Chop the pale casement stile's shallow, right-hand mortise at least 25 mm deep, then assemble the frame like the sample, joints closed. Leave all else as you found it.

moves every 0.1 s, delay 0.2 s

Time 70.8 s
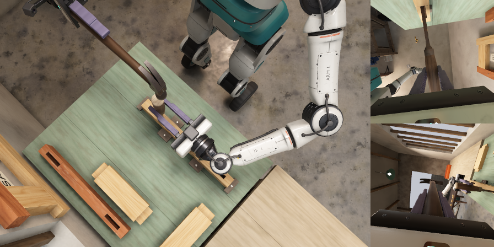C577 R452688340572503431498600502034e423689458 L478728313428506569431500428034e594707296

R502455497499501498500e496486501
R500434498497500497500e495482499
R499446500496500497500e496486497
R500480501e499496499
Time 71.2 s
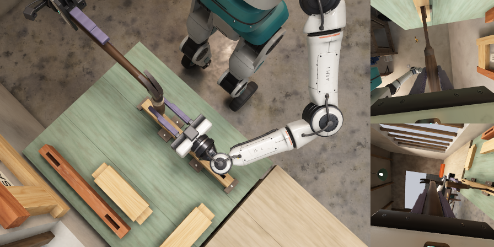C577 R451680340572499431501600500034e422687459 L478728313428506569431500428034e594707296

Re500502499
hold
R500496499 L500505501
R502491499495500495500
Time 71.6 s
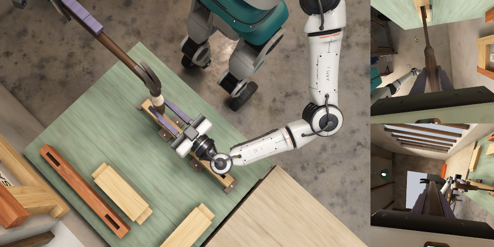C577 R451676340572501431500600501034e422684459 L478728313428506569431500428034e594707296

R513461496485500485500
R521438495477500476500
R513467498485500485500 L501505500
R499524501502499502500
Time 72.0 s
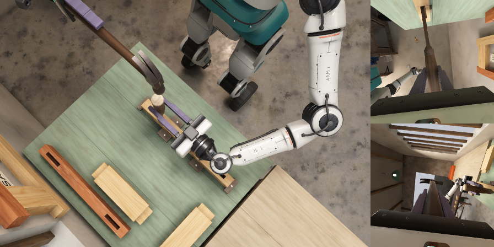C577 R455665339571481432513598487034e422687458 L478728313428507569431500428034e594707296

R485595503520500521500
R478634507527501529500
R486577506515500514500
R501500501500500497500
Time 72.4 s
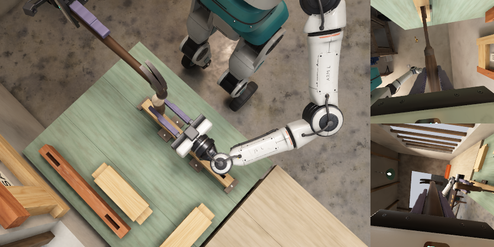C577 R453689340572504431497600502034e423690459 L478728313428506569431500428034e594707296

R508466497497501495500
R510447496493500492500
R513415496485500485500
R514407496481500481500
